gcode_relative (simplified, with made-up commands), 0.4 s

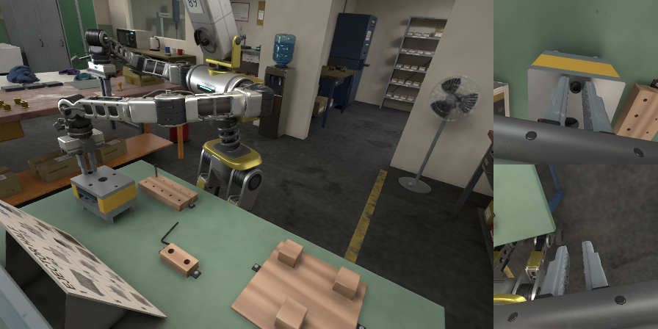R 365 -340 292, 0 0 -100, 23 -97 0, 17. L 533 -42 135, 0 0 -100, -97 -24 0, 18. Base. Camera 667 821 590, -62 -63 -47, -74 66 9

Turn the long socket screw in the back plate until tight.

T2 G91 G1 X0.0 Y0.0 Z0.0 A0.0 B0.0 C-12.1 S0.0
